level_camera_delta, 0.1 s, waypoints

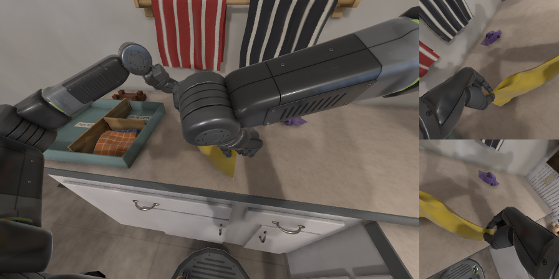R 57 287 246, -8 99 11, 80 0 60, 0, tips 16 41 123, 18 54 124, 6 45 63, -10 43 56, -22 42 51. L -79 287 425, 9 99 -11, -80 0 -60, 0, tips 16 -40 123, 16 -55 124, 7 -45 63, -10 -43 56, -22 -42 51. Base. Head 8 42. Camera 431, 0 69 72, 100 0 0

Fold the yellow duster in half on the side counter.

R500510500499499500500t502514493i501485493m500500500r500500500l501499500 L500510500499499499500t501484493i503516493m500500500r500500500l501501501 B500499500 E502500
